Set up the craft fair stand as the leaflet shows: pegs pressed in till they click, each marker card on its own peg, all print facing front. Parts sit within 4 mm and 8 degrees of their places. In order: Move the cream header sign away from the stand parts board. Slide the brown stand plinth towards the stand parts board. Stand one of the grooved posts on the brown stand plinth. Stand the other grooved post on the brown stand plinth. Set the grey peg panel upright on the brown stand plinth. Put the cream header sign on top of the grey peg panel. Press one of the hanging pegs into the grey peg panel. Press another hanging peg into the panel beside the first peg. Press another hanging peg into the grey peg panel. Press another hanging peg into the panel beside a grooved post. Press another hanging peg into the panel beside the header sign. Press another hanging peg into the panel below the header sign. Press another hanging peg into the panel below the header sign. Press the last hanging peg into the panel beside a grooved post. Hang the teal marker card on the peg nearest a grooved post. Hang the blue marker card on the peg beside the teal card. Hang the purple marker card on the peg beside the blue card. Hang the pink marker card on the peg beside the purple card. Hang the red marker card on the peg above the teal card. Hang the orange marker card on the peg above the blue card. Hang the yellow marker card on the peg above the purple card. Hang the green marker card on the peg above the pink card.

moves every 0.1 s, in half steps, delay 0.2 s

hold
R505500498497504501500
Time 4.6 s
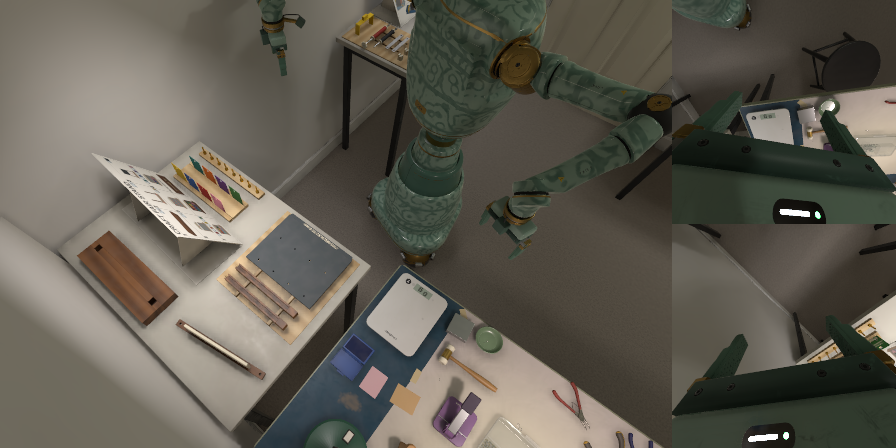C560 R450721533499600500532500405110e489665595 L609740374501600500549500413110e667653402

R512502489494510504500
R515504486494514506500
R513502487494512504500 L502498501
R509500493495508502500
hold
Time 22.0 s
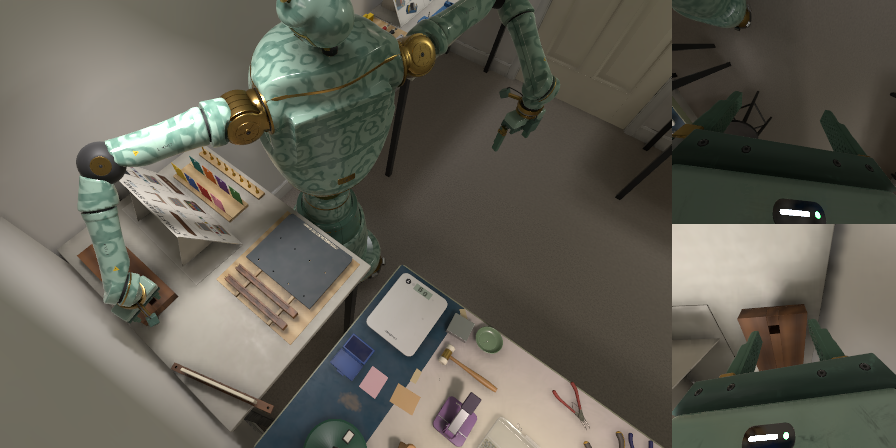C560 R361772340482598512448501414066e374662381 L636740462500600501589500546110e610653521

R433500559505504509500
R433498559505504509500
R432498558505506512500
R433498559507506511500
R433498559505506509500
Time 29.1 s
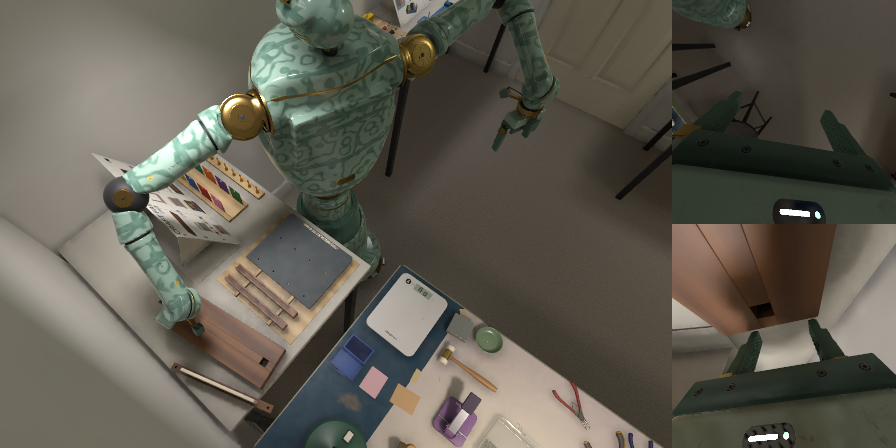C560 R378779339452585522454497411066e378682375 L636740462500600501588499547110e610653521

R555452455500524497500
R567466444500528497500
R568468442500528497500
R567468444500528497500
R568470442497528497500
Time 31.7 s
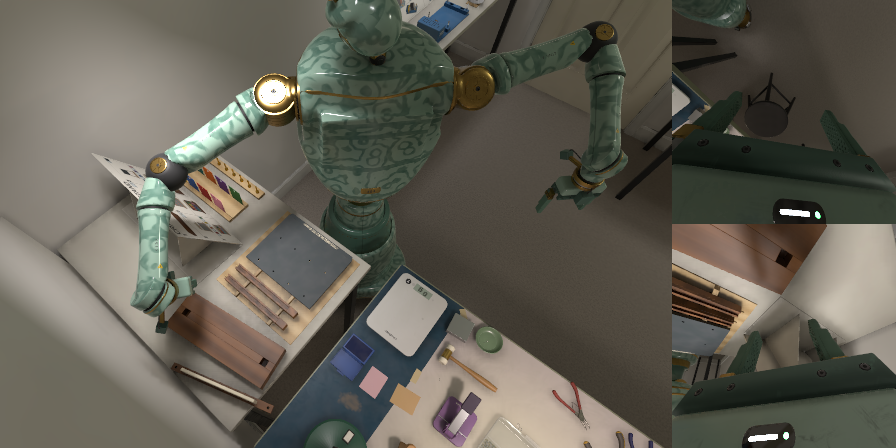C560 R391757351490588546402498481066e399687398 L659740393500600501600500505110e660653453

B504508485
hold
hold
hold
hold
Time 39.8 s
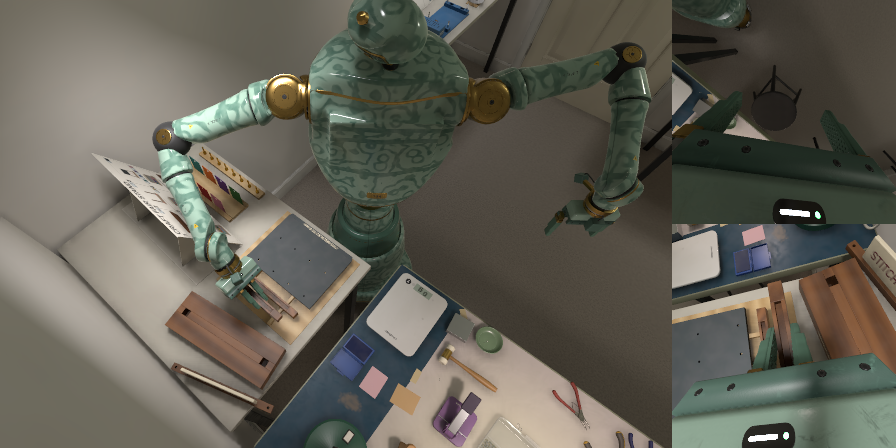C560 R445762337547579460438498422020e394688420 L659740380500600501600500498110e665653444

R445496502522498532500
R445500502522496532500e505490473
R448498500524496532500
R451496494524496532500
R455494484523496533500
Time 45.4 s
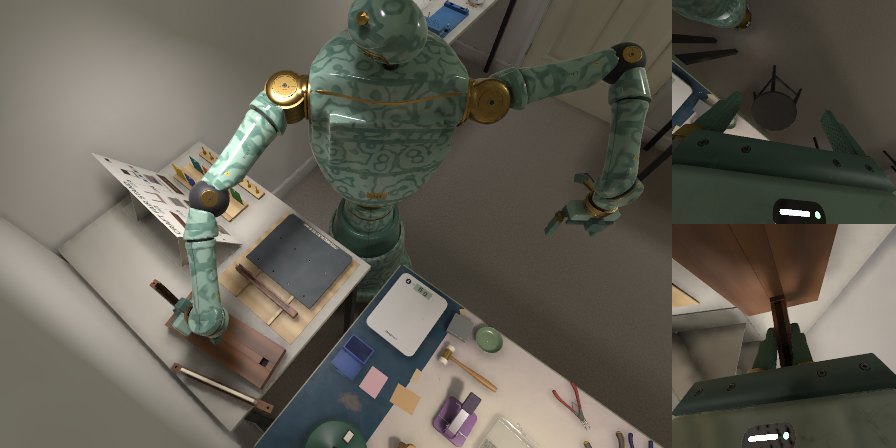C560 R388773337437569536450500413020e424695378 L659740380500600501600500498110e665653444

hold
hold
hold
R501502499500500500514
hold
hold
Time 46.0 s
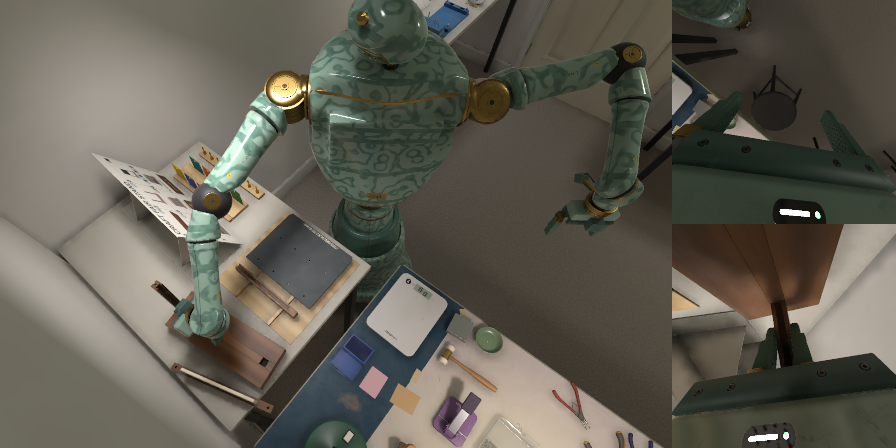C560 R389774337436568537450500413033e425696377 L659740380500600501600500498110e665653444

hold
R499498501
hold
R509488495
R525472485
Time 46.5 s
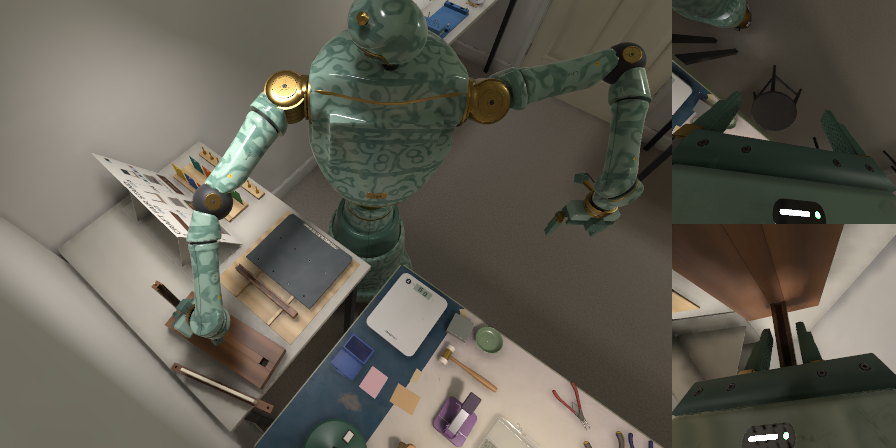C560 R389774336437568536450500413034e425696377 L659740380500600501600500498110e665653444

R543460482497500497500
R556458484493500490500
R555470492489502483500
R552490503484504474500
R549504512480504470500
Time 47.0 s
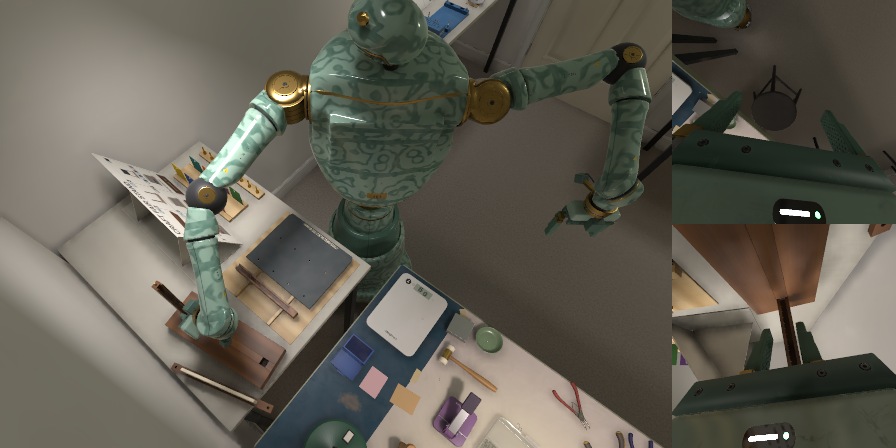C560 R400765332441574533450499413034e422687377 L659740380500600501600500498110e665653444

R548506513480504470500
R549504514480504470500
R549504514478504468500
R549504514478504468500
R549504512478504468500
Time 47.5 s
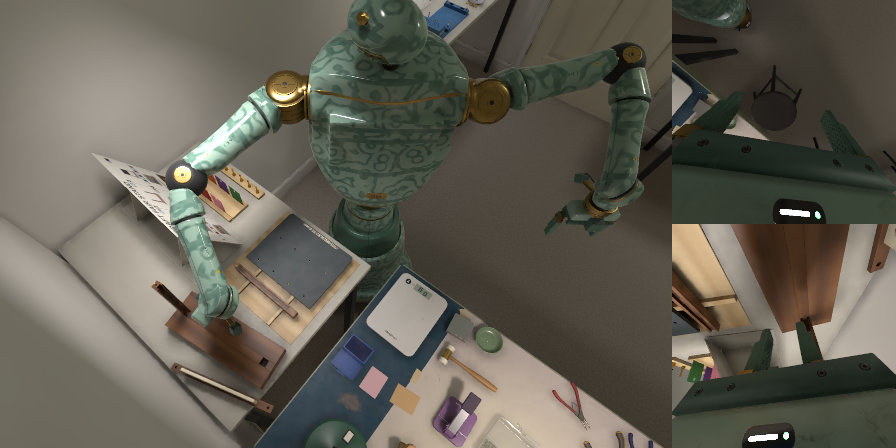C560 R413766336465592518447497415034e409685388 L659740380500600501600500498110e665653444

R549502512478504468500
R550502513478504468500
R550500513478504468500
R549500512478502468500
R549500512478502468500
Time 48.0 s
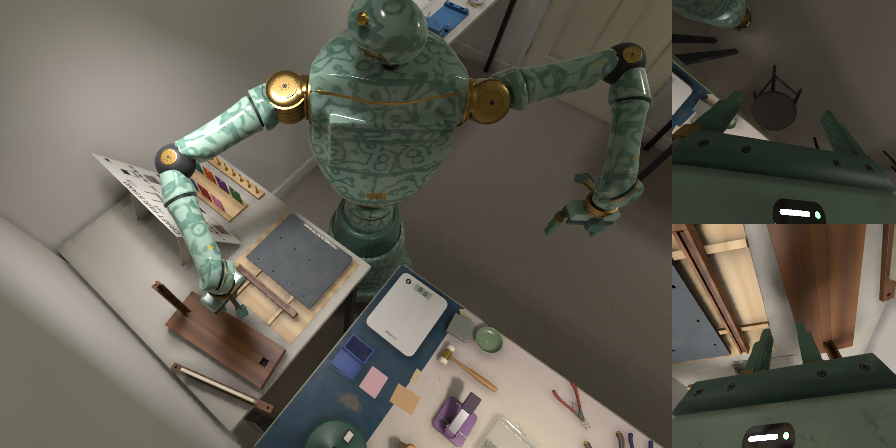C560 R426766339493600500443496418034e401686401 L659740380500600501600500498110e665653444

R549498512478504468500
R549498512478504468500
R549498512478504468500
R549496512478504468500
R548494513478502468500
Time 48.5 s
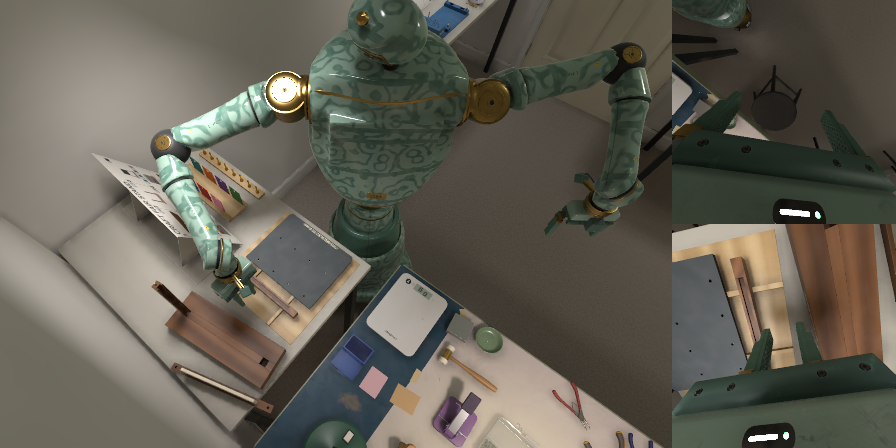C560 R441766342524595479440497420034e396687413 L659740380500600501600500498110e665653444

R548496513478502468500
R549496512477504467500
R543506511480504470500
R536526510481504474500
R527538508487502480500
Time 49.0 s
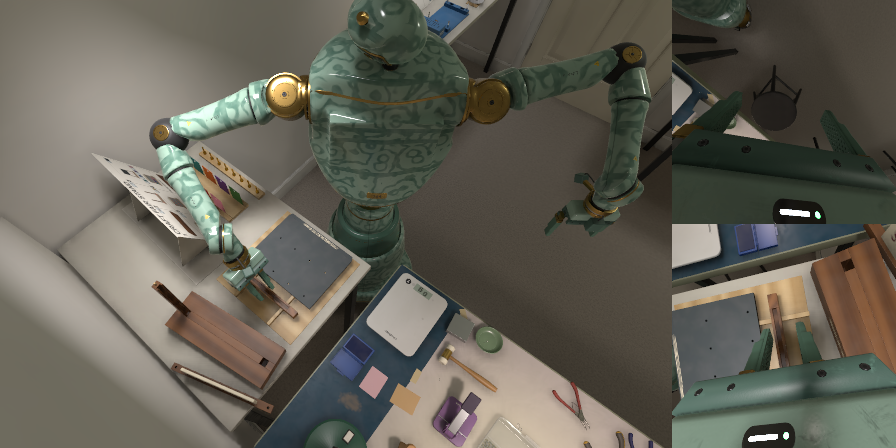C560 R452765345546581463438499422034e393687421 L659740380500600501600500498110e665653444

R513538505
R504528502497500497500
R501518501
R500512503
R499506501
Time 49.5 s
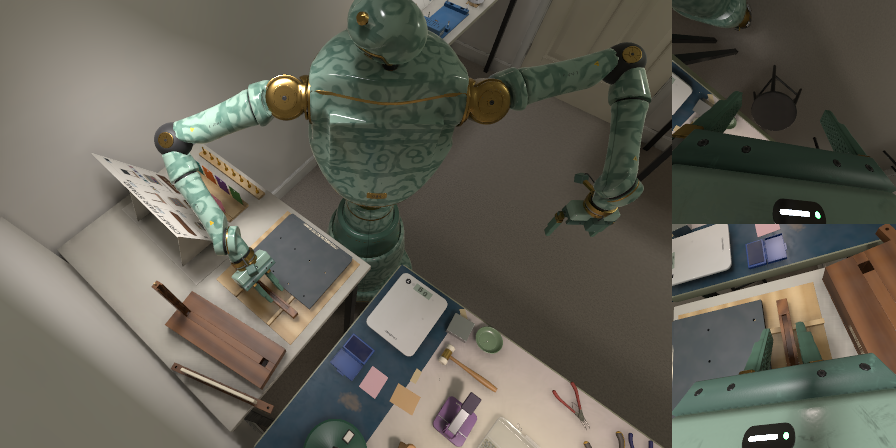C560 R456773346553574457437500422034e395692421 L659740380500600501600500498110e665653444

hold
R500500500
hold
R500500500
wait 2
R500514500
R499530499
R500538500
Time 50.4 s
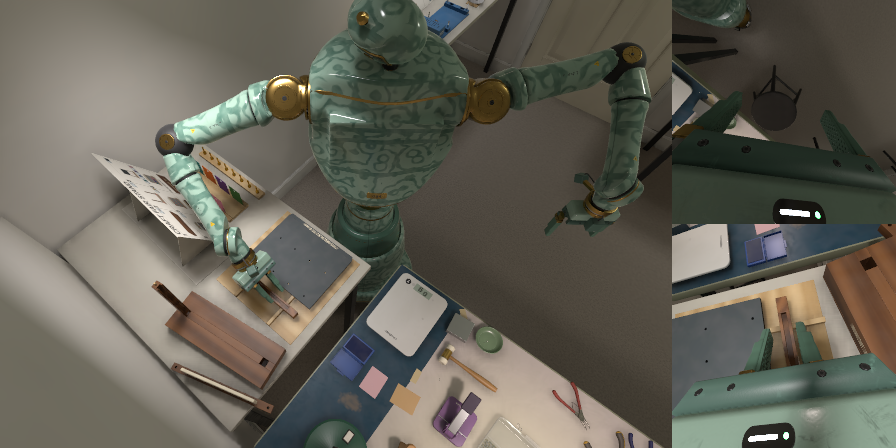C560 R456775346552574457437500422034e395693420 L659740380500600501600500498110e665653444

R497538500497502500500
R497534500
R499528501
R500516500
hold
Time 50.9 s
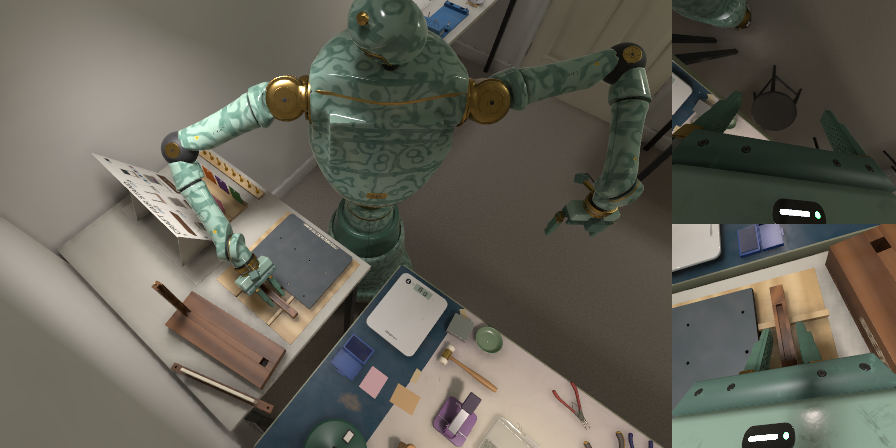C560 R456784346552573456437499423034e397699419 L659740380500600501600500498110e665653444

hold
hold
hold
R500500500500500500467
hold
hold
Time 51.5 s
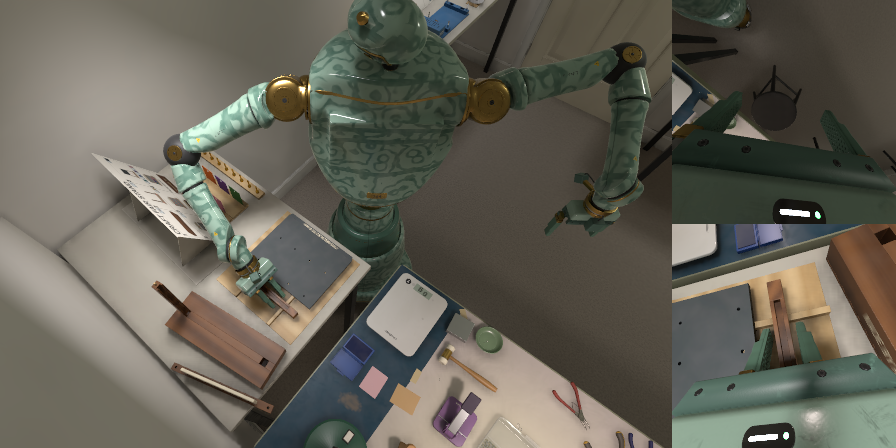C560 R456786346552573456436499423019e398699419 L659740380500600501600500498110e665653444

hold
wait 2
R501494501
R501474501
R500448500
R499422501
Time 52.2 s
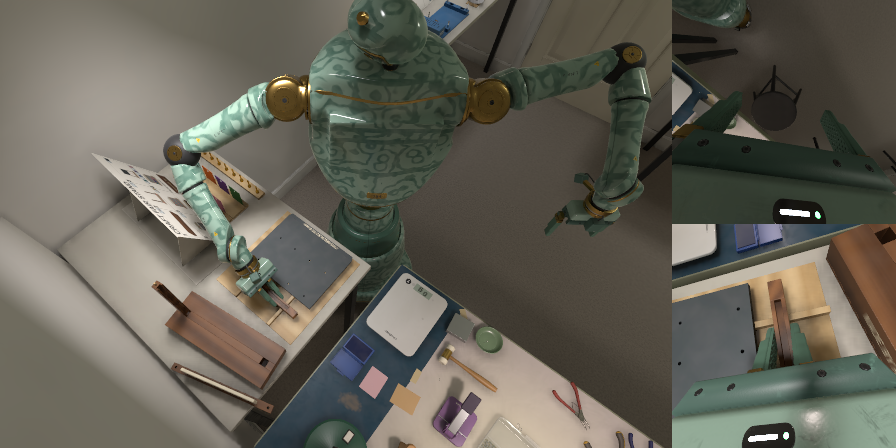C560 R456785346552573456436499423020e397698419 L659740380500600501600500498110e665653444

R501408501501502499500
R502412496507508493500
R502428487513516491500
R501456483516522488500
R499482482517526486500
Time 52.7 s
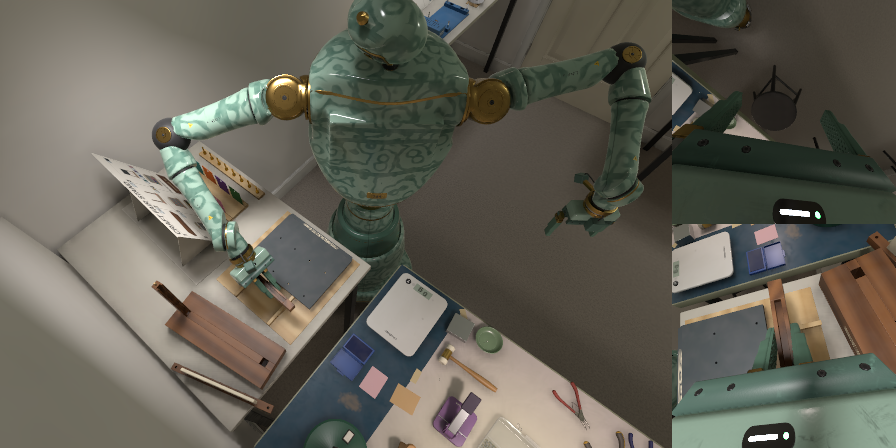C560 R455762345552574456432505427020e393687423 L659740380500600501600500498110e665653444

R499494482520528487500
R499496482520528487500
R498496483520528487500
R498498483520528487500
R498498483520528487500
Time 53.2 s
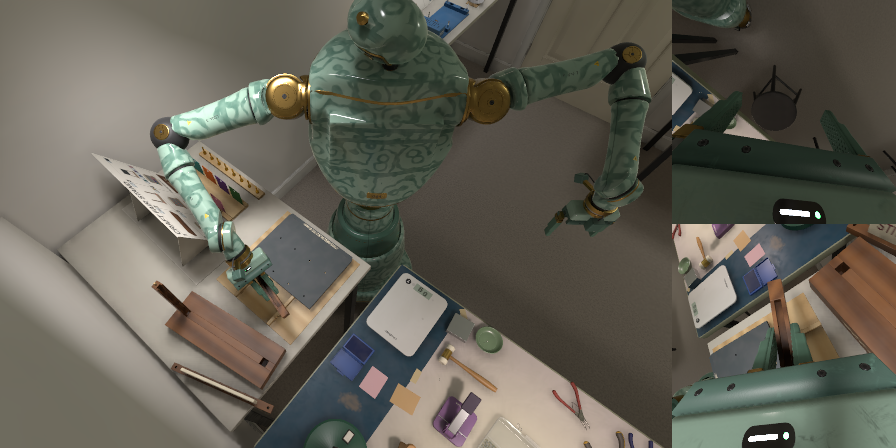C560 R455760340551575457419524447020e394688421 L659740380500600501600500498110e665653444

R499496482519528485500
R499494482519528485500
R498496483520528487500
R499496482519528488500
R499498482519528488500
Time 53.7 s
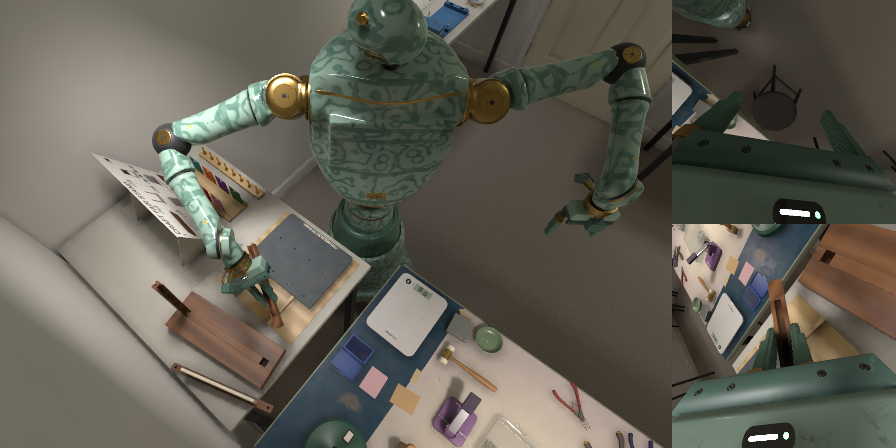C560 R455759335550576458413543476020e395690417 L659740380500600501600500498110e665653444

R498496483520528487500
R498496483519528485500
R499496482519528485500
R499496482520526487500
R499494482520526487500
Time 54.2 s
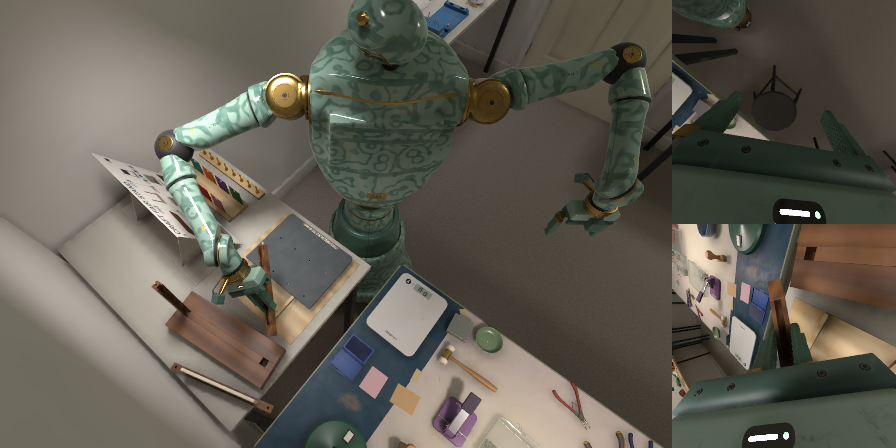C560 R455759330549578460418556508020e397692414 L659740380501600501600500498110e665653444

R498494483519528488500e506498483
R499494482519528488500
R498494480519528485500
R498496480519528485500
R498494480520528487500
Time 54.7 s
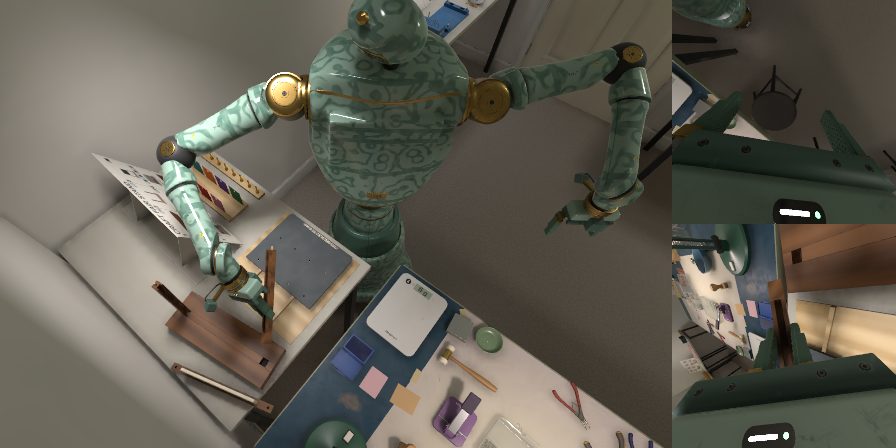C560 R454757324549579462433562542020e399693409 L659740380501600501600500498110e665652444

R499494482520528487500
R499494482520528487500
R498494480517528486500
R496492479517528486500
R498492480520528487500
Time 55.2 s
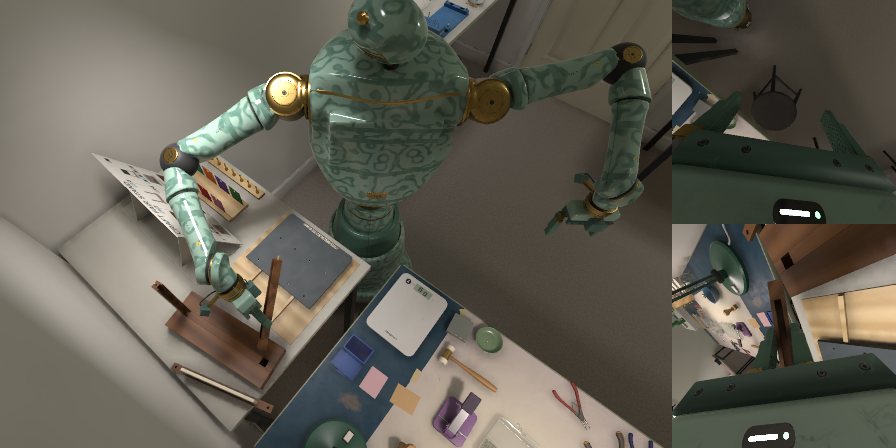C560 R454756320549579464453559566020e401694405 L659740380500600501600500498110e665652444

R498492480520528487500
R498492480520528487500
R498492480520528487500
R496494479517528486500
R498494480517528486500
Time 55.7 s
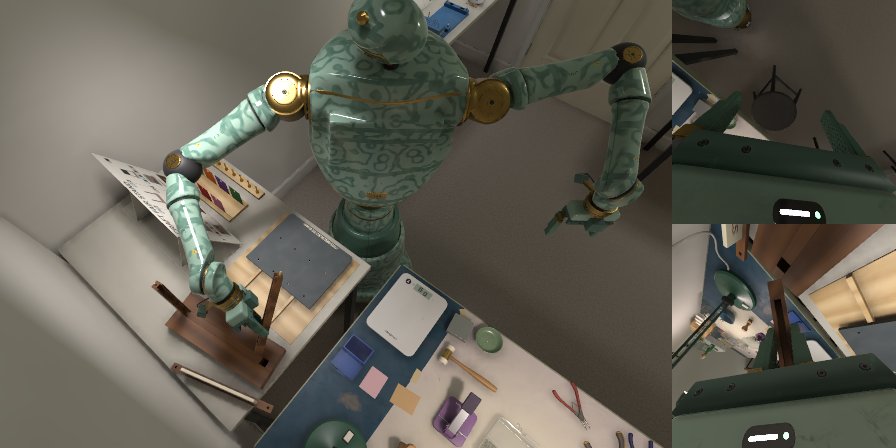C560 R453754313550580466484547587020e404695400 L659740380501600501600500498110e665652444

R498492480520528487500
R499490479520528487500
R498492477519528485500
R496492479517528486500
R498492480520528487500
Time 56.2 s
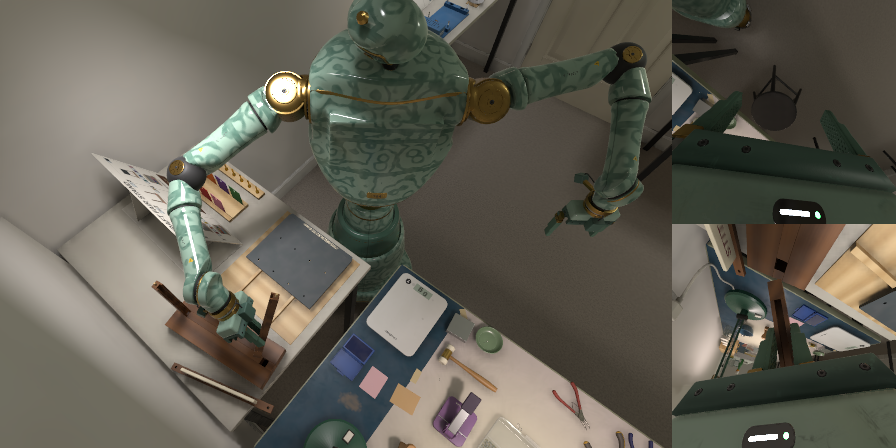C560 R453753308552579467513530594020e407695395 L659740380500600501600500498110e665652444

R499492482519526488500
R500496489512516492500
hold
hold
hold
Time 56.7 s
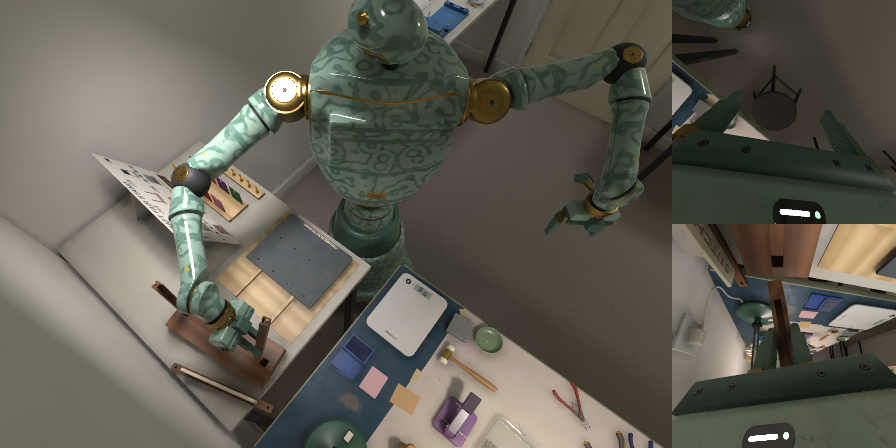C560 R453752304553579468532516593020e410696392 L659740380500600501600500498110e665652444

R497496491507512493500
R498496483516522488500
R498508480517524489500
R498522483515522489500
R499530490507514493500
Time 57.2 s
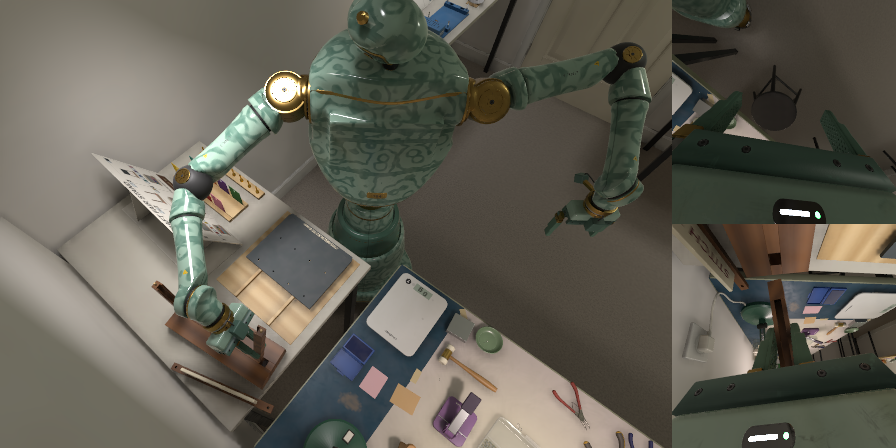C560 R452752301554578469544505590020e412696389 L659740380501600501600500498110e665652444

R500530497
R500522500
R500514500
R500506500
hold
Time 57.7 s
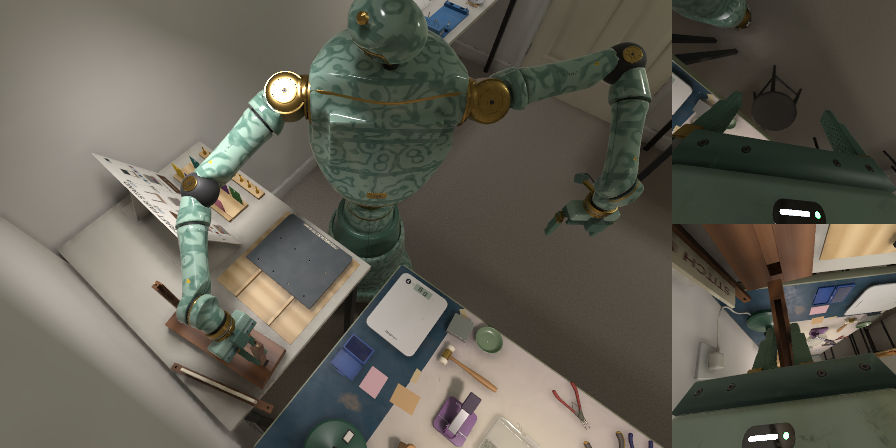C560 R452759299555577468550501587020e415699388 L659740380500600501600500498110e665652444

R499500501
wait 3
R497504503503500500500
R494510505
R493514507501502501500
R494514508
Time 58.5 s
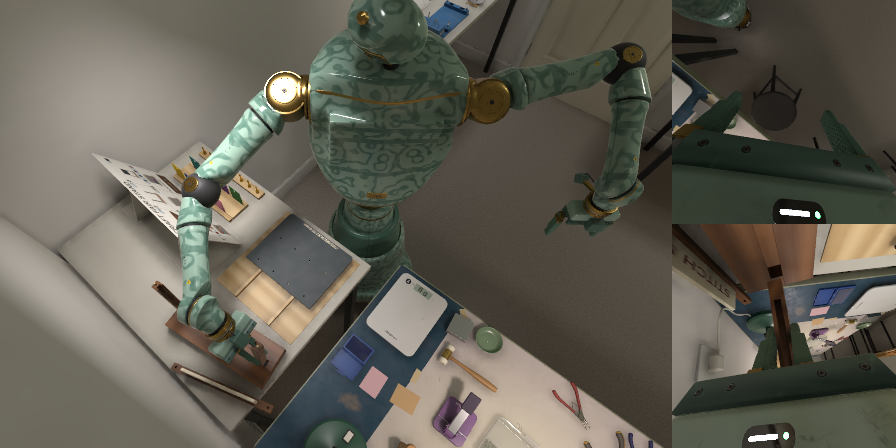C560 R452760300555578469550500587020e415700388 L659740380500600501600500498110e665652444

R497512506
R501510501
R506508497
R506508497
R506506497
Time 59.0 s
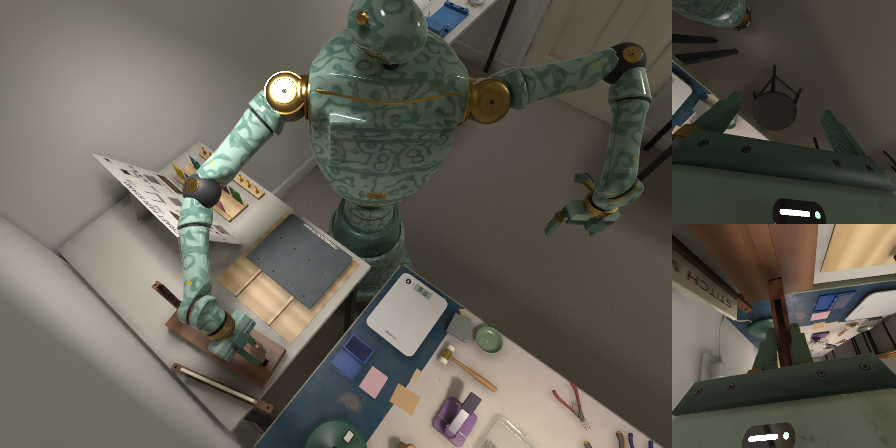C560 R451764301554578469550500586020e416701388 L659740380500600501600500498110e665652444

R506506497
R504506496
R503506497
R503504500499500499500
R501504501499500496500
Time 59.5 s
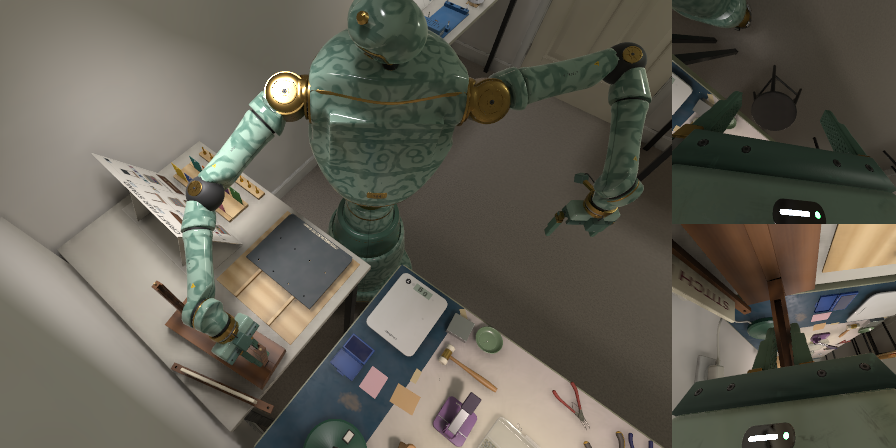C560 R453766300554578469550500586020e418702387 L659740380500600501600500498110e665652444

R499504501497500494500
R499506501496500493500
R497504503493500490500
R493502504492500488500
hold
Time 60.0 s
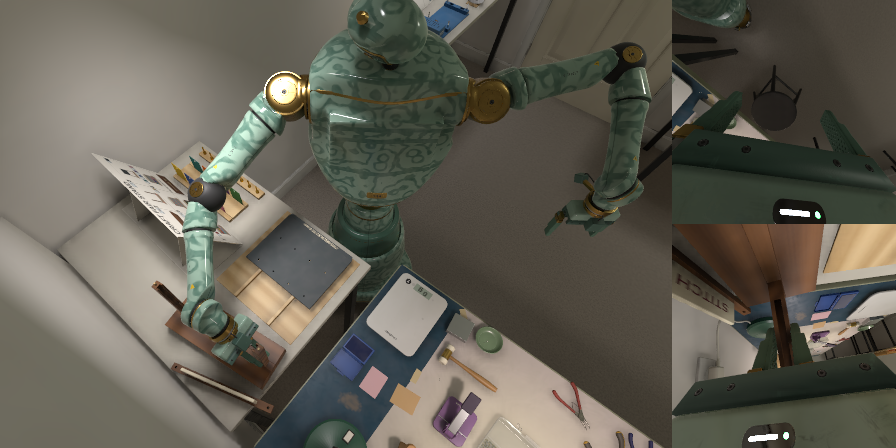C560 R452767300557575467550499586020e418704388 L659740380501600501600500498110e665652444

hold
R500500500500500500500
hold
hold
R497502503497500497500
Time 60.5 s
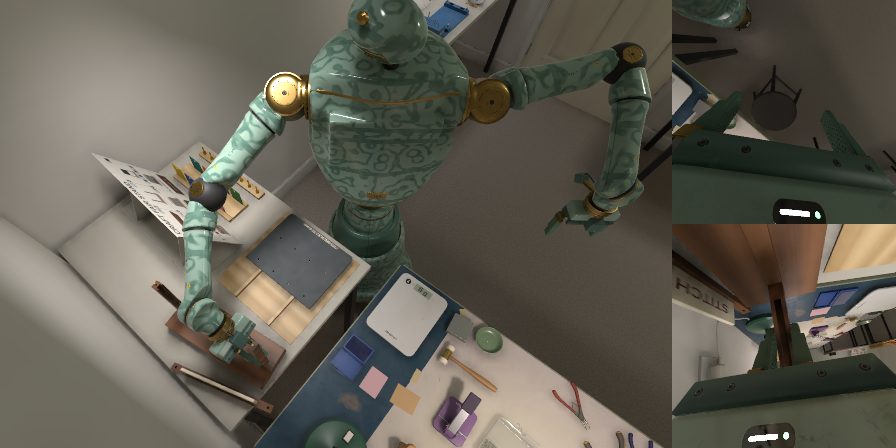C560 R451768301561572465550499587020e417705389 L659740380500600501600500498110e665652444

R494504503496500493500
R493510504496500493500
R496512504
R497516503499500499500
R499518501
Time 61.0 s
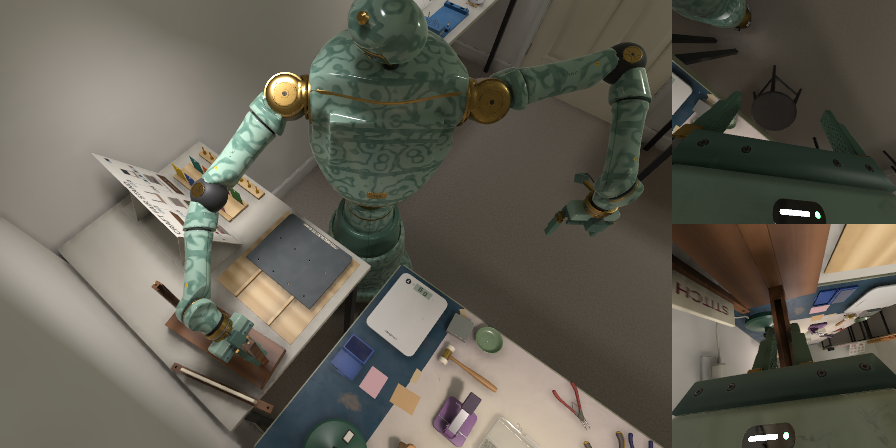C560 R450769301564568464550499587020e418708390 L659740380500600501600500498110e665652444

R499516501
R499512501
R499508501
hold
hold
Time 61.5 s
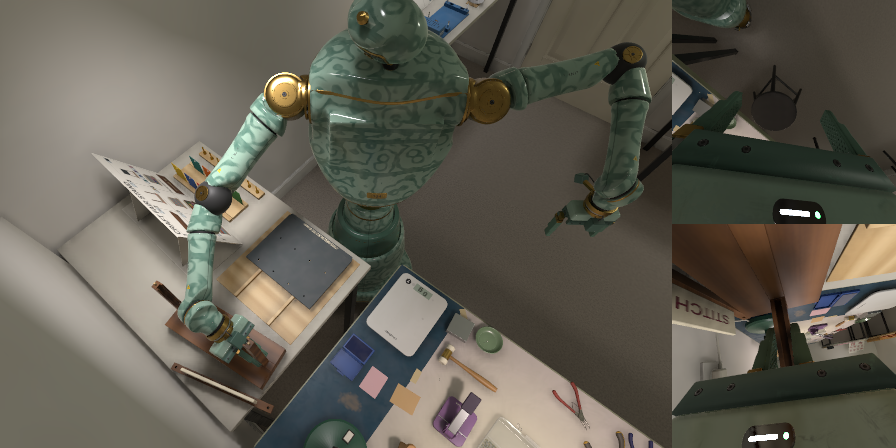C560 R450773301564567463550499587020e420709389 L659740380500600501600500498110e665652444

R499502501501500501521
hold
hold
R500498500
hold
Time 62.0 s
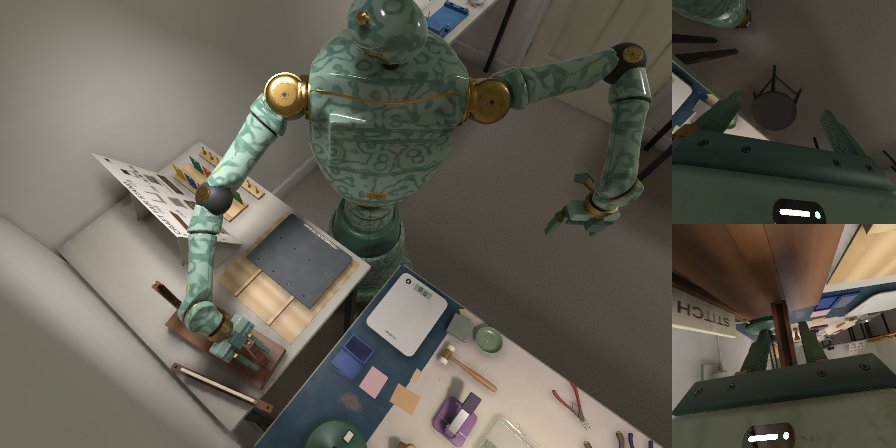C560 R450774302564568464550499587041e420709389 L659740380500600501600500498110e665653444

hold
R491488505
R475472515
R461454526500500503500
R455444534500502506500
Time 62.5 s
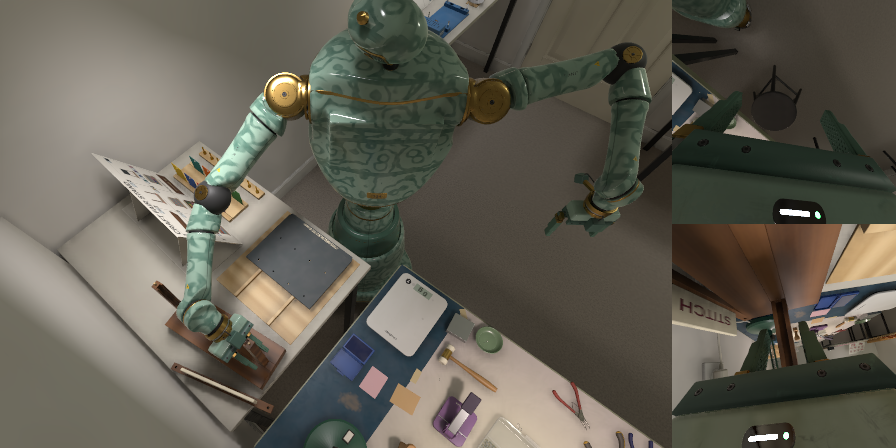C560 R447770303564568464550500587041e417708391 L659740380500600501600500498110e665652444

R456434538502502514500
R462428541505504526500
R466424543505504531500
R469428543505504531500
R473438536505504528500
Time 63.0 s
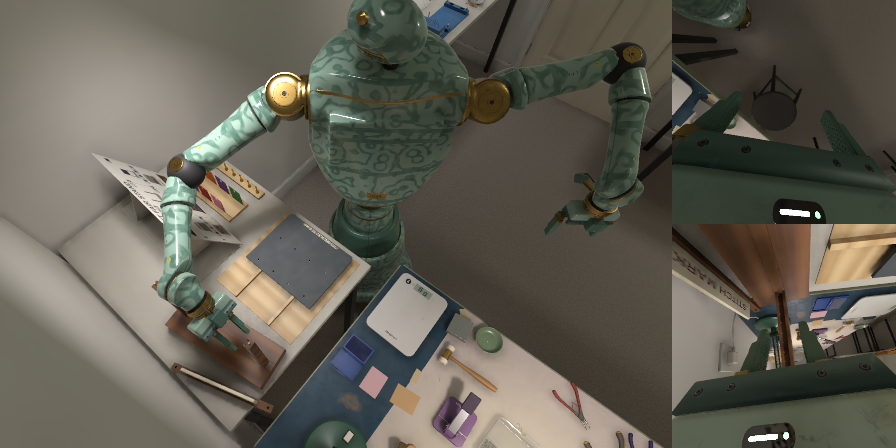C560 R437753312550578463552507585041e402694404 L659740380500600501600500498110e665652444

R479452528504502521500
R488470517502500514500
R496486507
R499496501501500501500
hold
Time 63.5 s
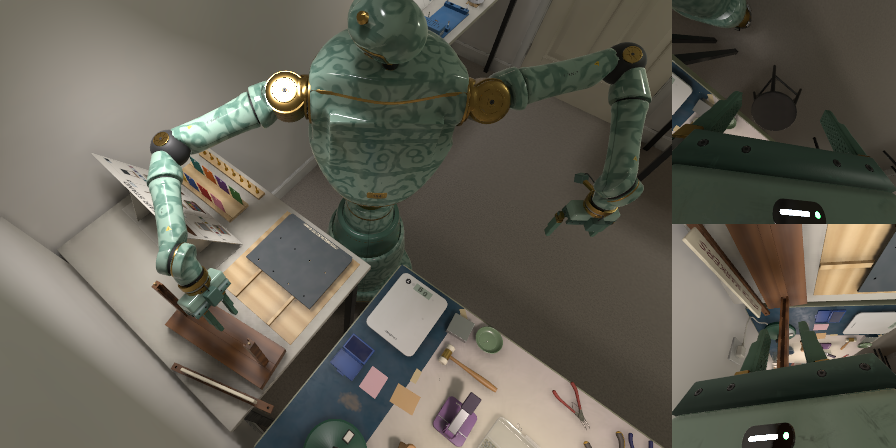C560 R432742318534586463552515584041e397686409 L659740380500600501600500498110e665653444

hold
B499499501
B496495503
B493490506
B489484509
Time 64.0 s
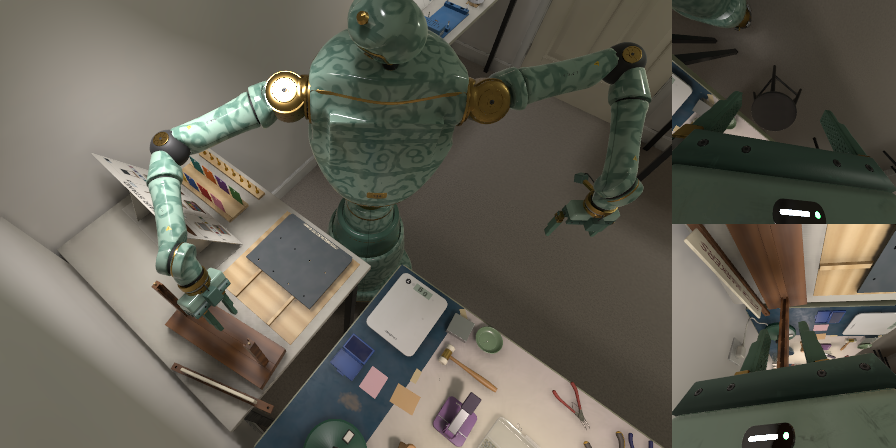C560 R432742318534587464552514584041e396686409 L659740381500600501600500498110e664652445

B485479512
B482475514
B479470517
B476466519
B474464521
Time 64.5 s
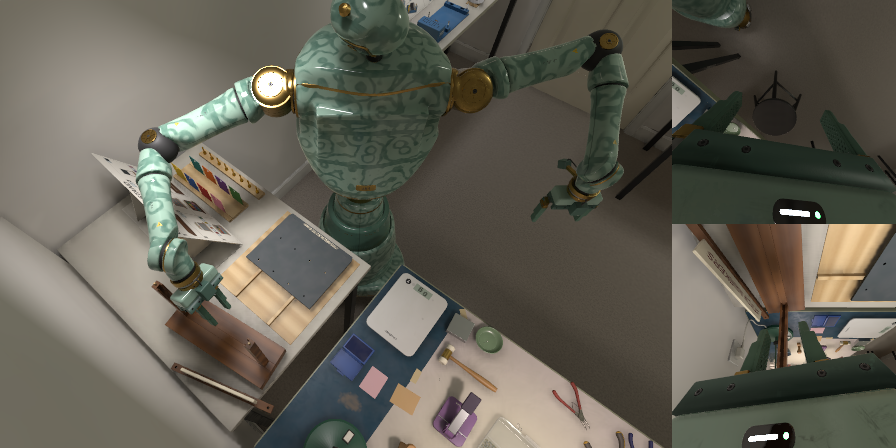C560 R426742323536587466548515587041e386686412 L650740396500600501600500503110e652652460

B473462522
B472460523
B472459523
B472460523
B472461522
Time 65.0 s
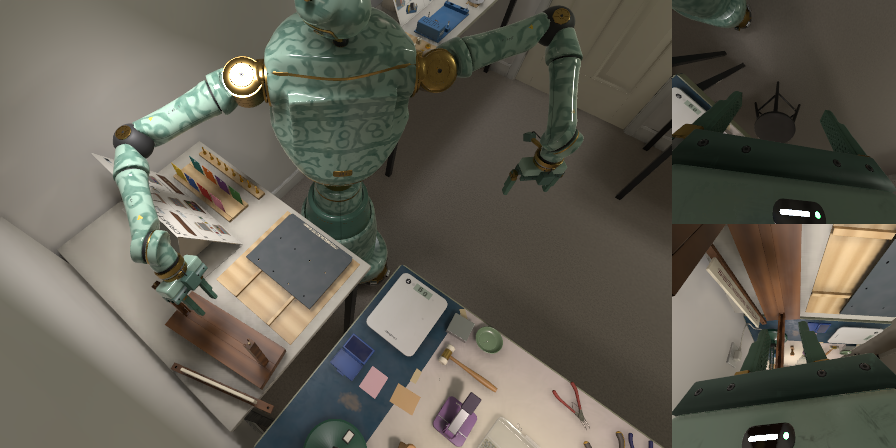C560 R416742329539587469540515590041e369686415 L633740421500600501599500511110e630652485

B474463521
B476466519
B478469517
B481473515
B485478513
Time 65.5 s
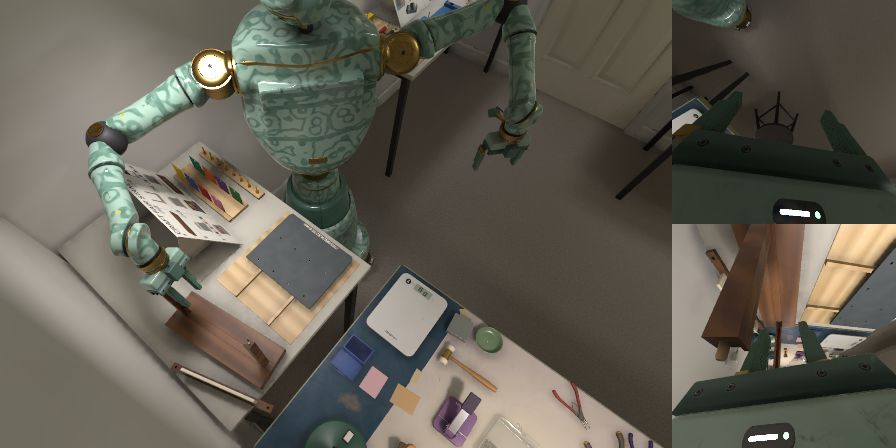C560 R406742335541587472533515593041e353686417 L616740442500600501598499519110e608652506

B488483510
B492489507
B496494503
hold
hold
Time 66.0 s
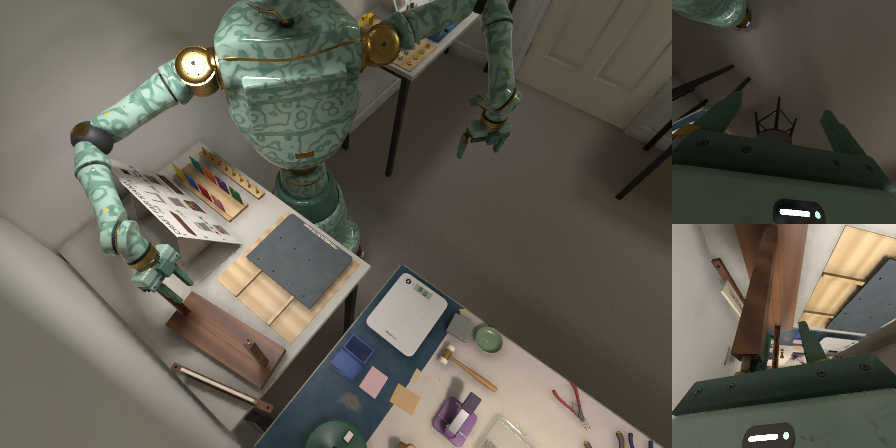C560 R402742337542587473530515594041e346686417 L608740451500600501598499522110e598652514

hold
hold
hold
hold
E507501
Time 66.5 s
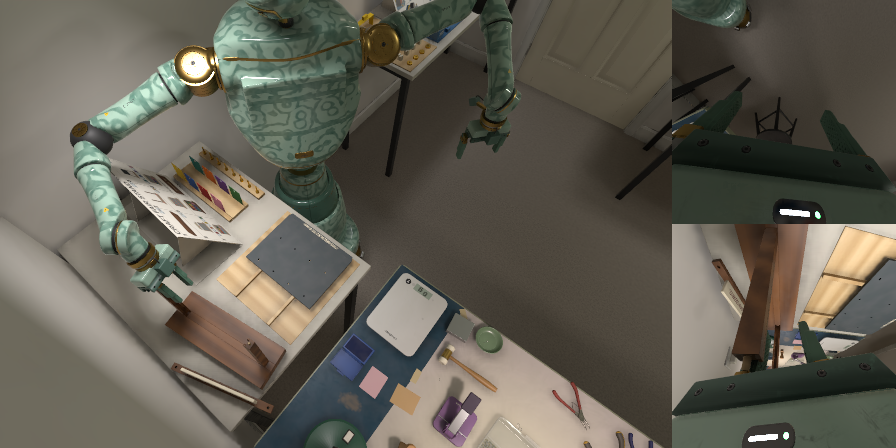C560 R402742337542587473530515594041e346686417 L608740451500600501598500522110e598652514

E529503
E561505
E588507
E599508
E586507
E556505
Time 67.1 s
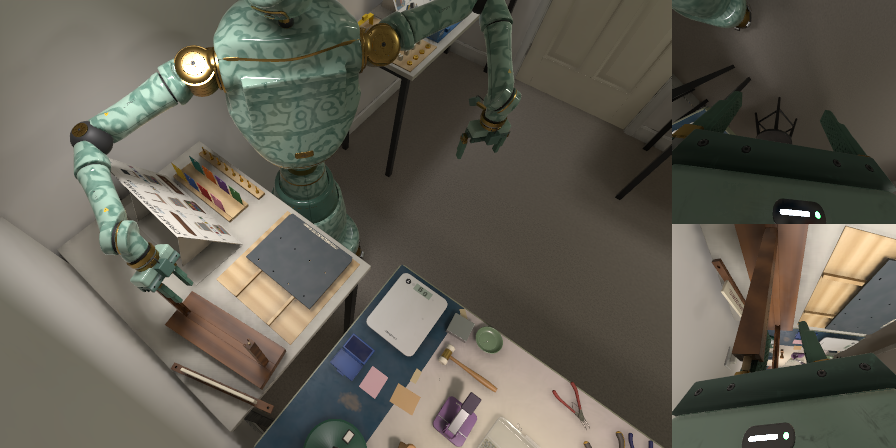C560 R402742337542587473530515594041e346686417 L608740451500600501598500522110e598652514

hold
hold
hold
hold
hold
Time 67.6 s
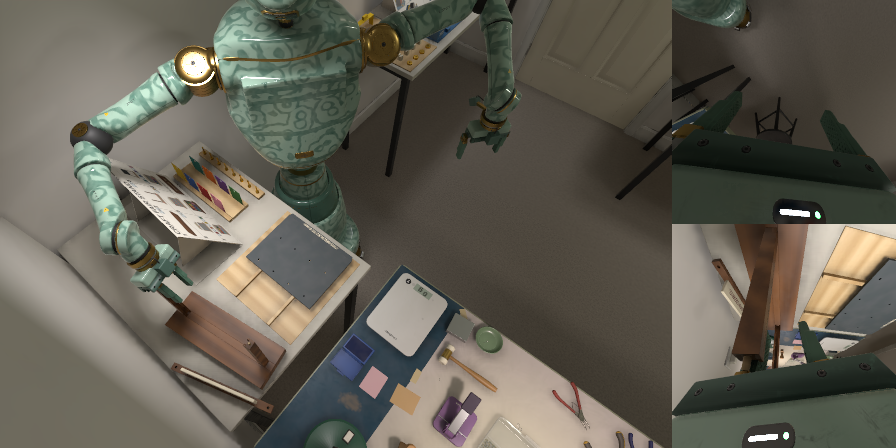C560 R402742337542587473530515594041e346686417 L608740451500600501598500522110e598652514

hold
R526510504502494504520 L474508494494496508460
R554522508504490510500 L446516486488492516460
R576532510506486516500 L428522478484490522460
R586540510508482518500 L416526474482488526466
R592540510508482518500 L410526472482486528500
R592538512508482518500 L410526474482486528500
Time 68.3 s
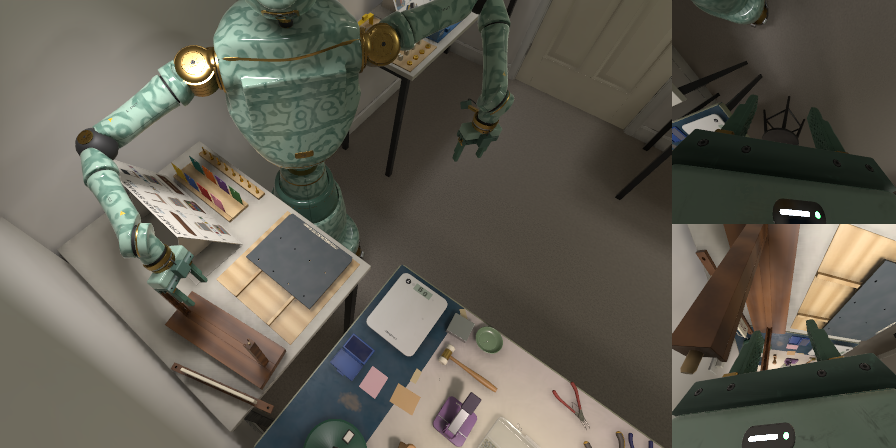C560 R414747339537591479521513597061e355689408 L596744447488599491595514527053e598654515

R592536512508482518500 L408526474480486528500
R590536512508482518500 L410526474480486528500
R588536512506480520500 L410524474480486530500
R586538514506476522500 L410524474480486530500
R574532516504474522500 L410524474480486528500
